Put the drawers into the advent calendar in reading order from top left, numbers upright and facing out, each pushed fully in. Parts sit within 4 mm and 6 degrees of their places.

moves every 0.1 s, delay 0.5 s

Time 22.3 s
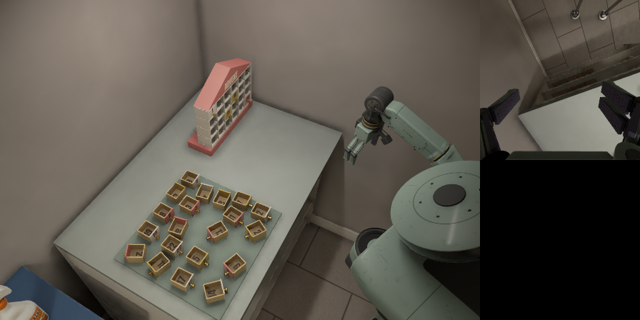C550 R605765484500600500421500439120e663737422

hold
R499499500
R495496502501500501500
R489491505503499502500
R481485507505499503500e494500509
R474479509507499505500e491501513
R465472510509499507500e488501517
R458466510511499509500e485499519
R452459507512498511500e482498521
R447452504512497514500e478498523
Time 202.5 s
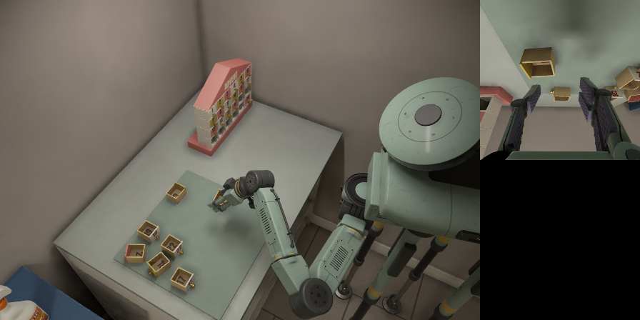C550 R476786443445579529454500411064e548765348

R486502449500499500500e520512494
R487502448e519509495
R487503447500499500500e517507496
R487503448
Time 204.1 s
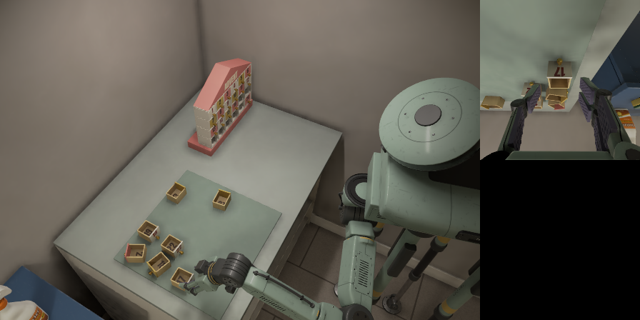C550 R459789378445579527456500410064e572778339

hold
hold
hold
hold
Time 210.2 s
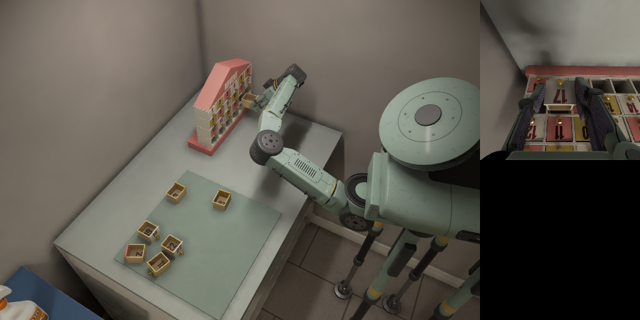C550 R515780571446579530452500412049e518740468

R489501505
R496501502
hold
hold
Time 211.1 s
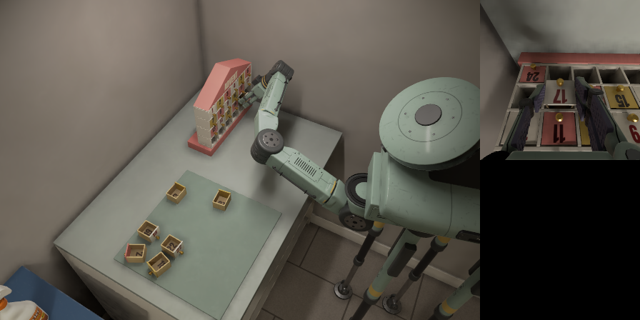C550 R505781577447579530452500412049e519742470

R513500492
R524499488500501500500
R522499498
R512499510e508497512
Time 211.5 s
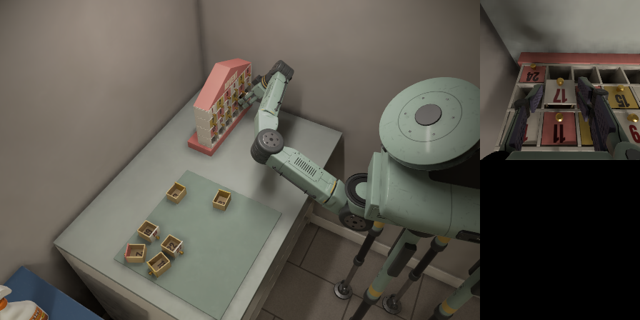C550 R505781577447579530452500412058e519742470

R497501516e509498513
R485500514
R481499511
R485500509
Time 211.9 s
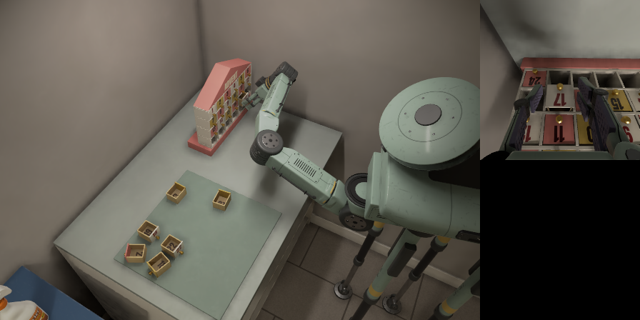C550 R510781574447579530451500413058e518741469

R491500505
hold
hold
hold
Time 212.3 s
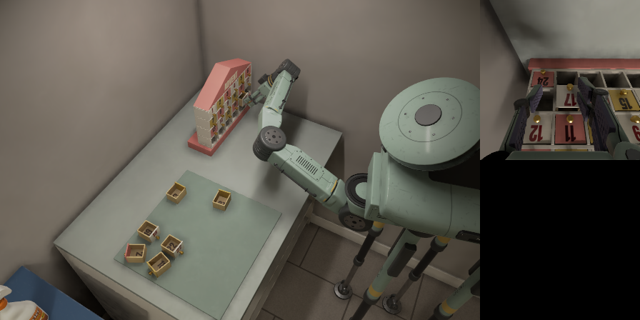C550 R509781579447579530451500413058e521741474

R509501491500500500506
R518501479500502500500
R513501465499507498500e482494465
R500501453498511497500e476496449
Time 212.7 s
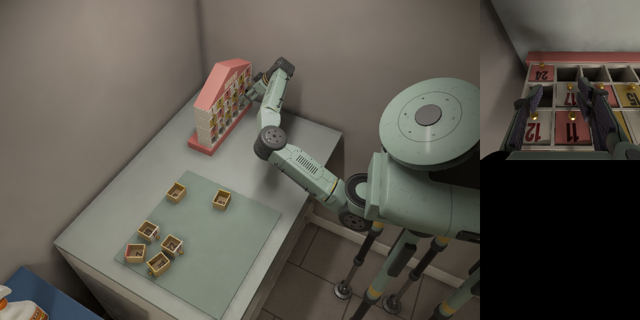C550 R506781581447579530451500413058e522742475

R487503447497514496500e474502439
R480504448496515495500e478507439
R476503449496515495500e482511438
R475503449496516495500e487513440
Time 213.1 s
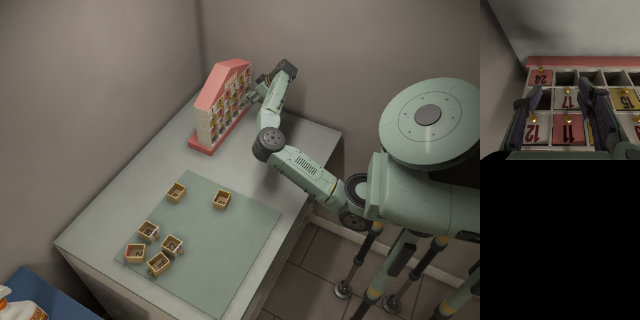C550 R511781575448579531449500414064e517741467

R475503448495516496500
R475503448495515496500
R476503448495515496500e499515448
R476503449495515497500
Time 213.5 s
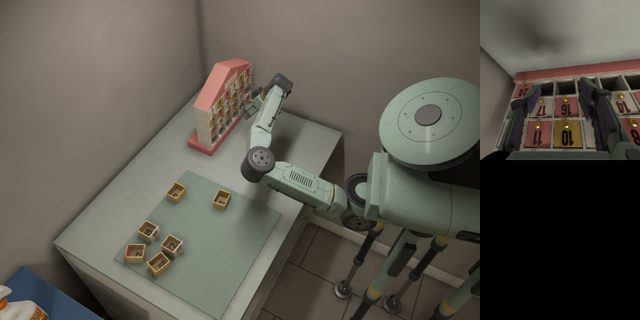C550 R505782554459583537433500426064e508743441

R476503449495515497500
R476504449495515497500e505516463
R475504449494515498500e507511466
R475503449494515498500e508509470
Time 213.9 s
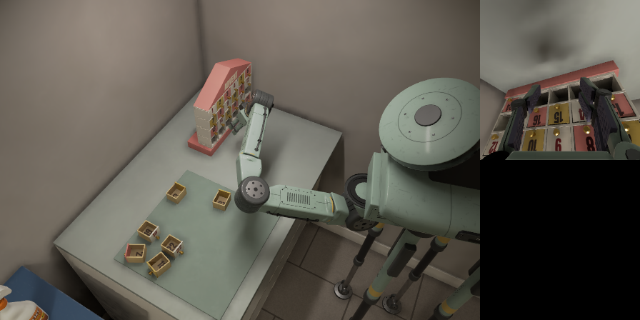C550 R494783532473588540418500443064e505750417

R476503449494515498500e508508474
R475503449494515499500e508507477
R475503449494515499500e508507479
R476503450494515499500e508504482
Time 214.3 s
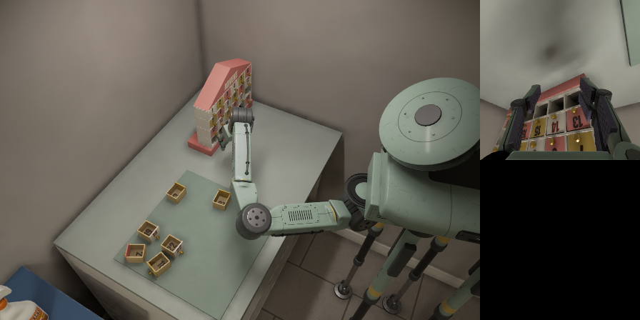C550 R485784514483591539408500460064e506755404

R476503449494516500500e507501485
R475503448494516500500e506499488
R475503449494515500500e506500489
R476503450494515501500e505499491
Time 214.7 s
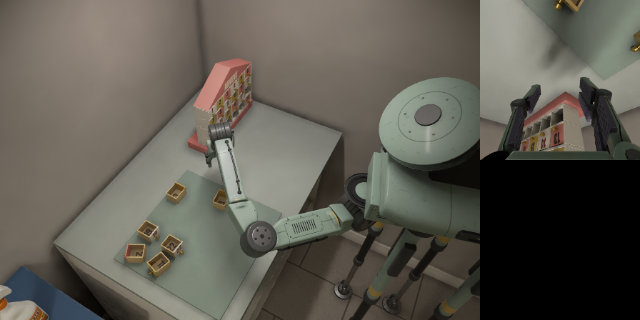C550 R473786489495594533401500484064e511760390

R475503449494515502500e507490490
R475503449494515502500e507483492
R475503449494515502500e506483495
R476503450494515502500e505483497
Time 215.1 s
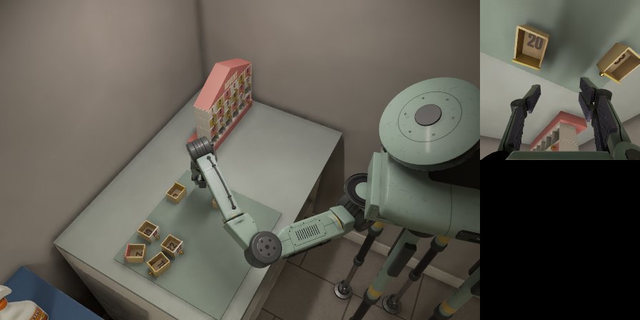C550 R464787470501596527400500505064e513760385

R475503450494515502500e504486499
R475502448495515503500e501491500
R475503449495515503500e500495502
R475503449494515504500e499496503
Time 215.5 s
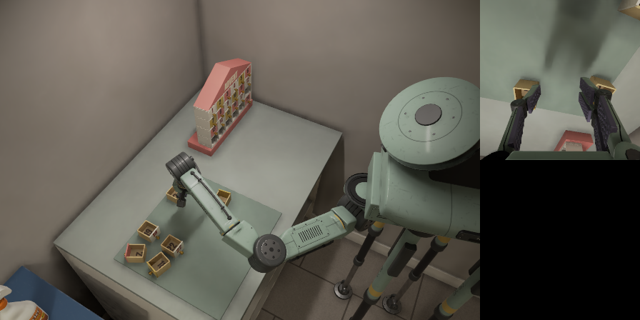C550 R452788446506598518404500529064e516755381

R474502449495515504500e499497505
R475503450495515504500e497497507
R478503459496513504500
R483502468496510504500
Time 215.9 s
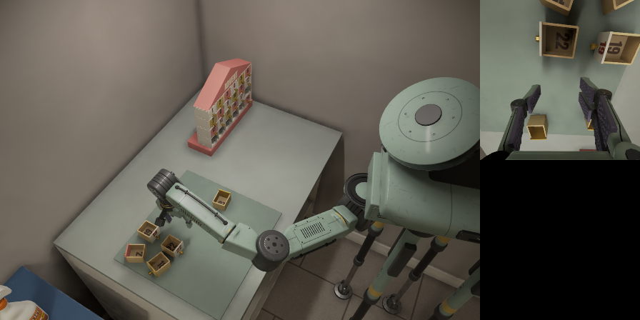C550 R443789427506599511412500547064e517752381

R490501482497506503500
R496500495
hold
R499500501500500500500
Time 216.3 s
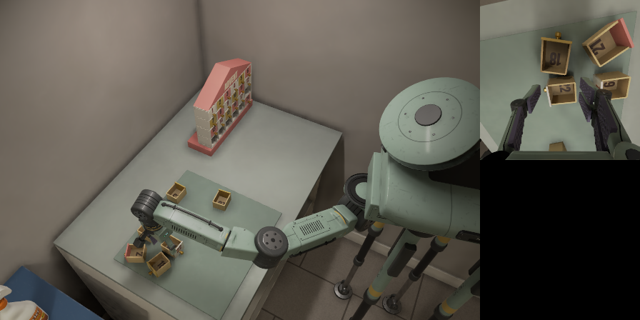C550 R431791403503600503426500567064e515750384

hold
hold
R499514500
R499528500
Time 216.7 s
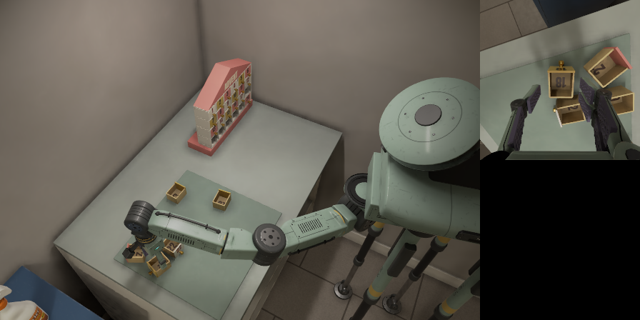C550 R428791396500600500431500572064e515750385

R499535500
R499530501
R500517501
R500506500
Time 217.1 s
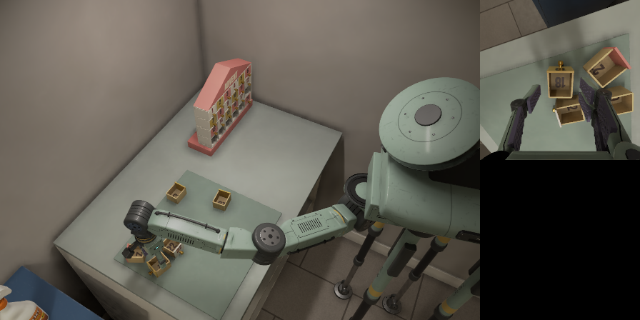C550 R427791396500600500431500572064e515751385

hold
R500500500
R500500501500500500476
R500500500
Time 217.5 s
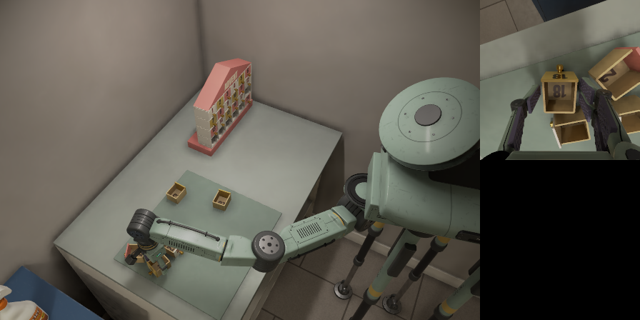C550 R427803396500600500431500572064e515757382

hold
hold
hold
hold
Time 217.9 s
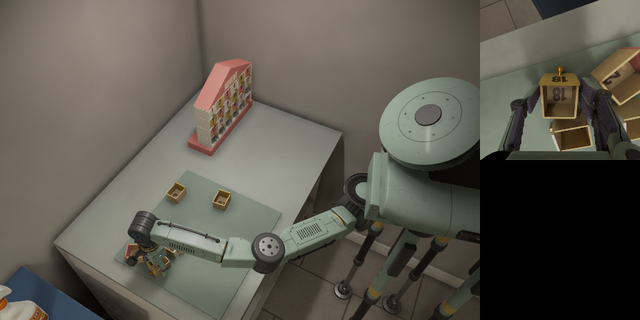C550 R427805396500600500431500572064e515758382

hold
hold
R500499500
R500494500
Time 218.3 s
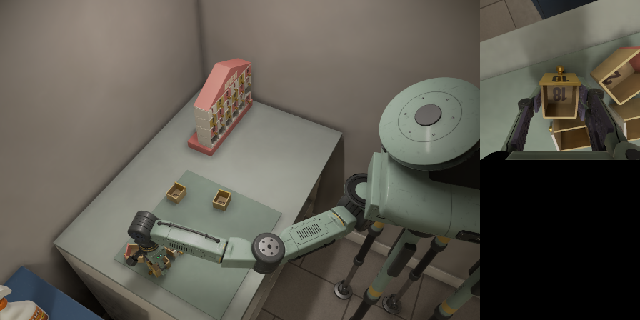C550 R427805396500600500431500572049e515758382

R500489500500498500500
R500491500500487500500e501491502
R500497500500473500500
R500500500500460500500
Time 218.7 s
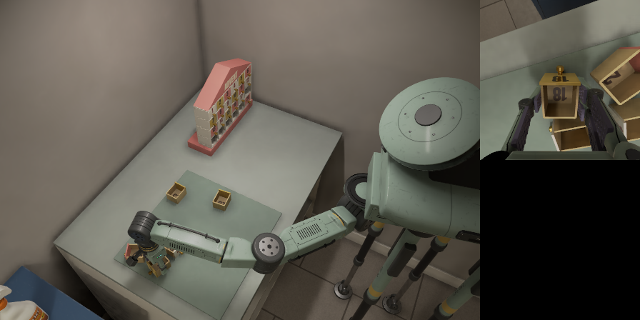C550 R427805396500600500431500572049e515758382

R500501500500451500500
R500500500500447500500e501500499
R500500500500448500500
R500500500500455500500
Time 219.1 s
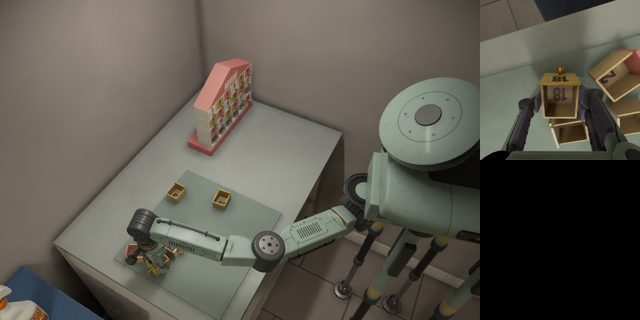C550 R427802396500600500422500563049e515756383

R500501500500465500500e500499500
R498506500500480500500
R497510500
R498508501
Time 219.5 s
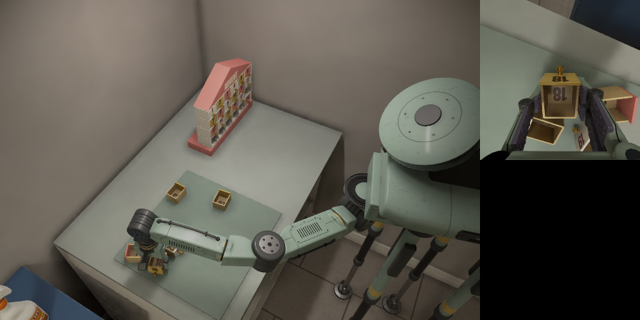C550 R427802396500600500400500507049e515756382

R499503500
hold
R500500500
R500500500500500500515
